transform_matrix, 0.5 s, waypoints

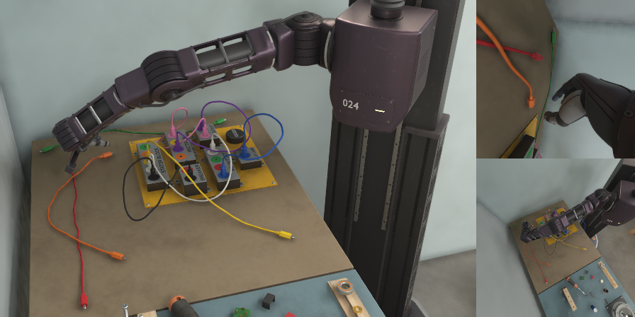R 241 -632 50, -76 20 -62, -27 -96 3, 14, tips 12 21 104, 13 58 105, 5 36 62, -8 34 55, -18 33 49. Base. Camera 1192 297 829, -73 -41 -55, -48 88 -1
matrix: 0.587 -0.270 -0.763 0.241 -0.187 -0.962 0.197 -0.632 -0.788 0.027 -0.616 0.050; gripper: 0.014; thumb: 0.012 0.021 0.104; index: 0.013 0.058 0.105; middle: 0.005 0.036 0.062; ring: -0.008 0.034 0.055; little: -0.018 0.033 0.049
base: 0.000 0.000 0.000

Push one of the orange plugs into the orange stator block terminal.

matrix: 0.609 -0.126 -0.783 0.239 -0.102 -0.992 0.080 -0.630 -0.786 0.031 -0.617 0.005; middle: 0.005 0.037 0.062
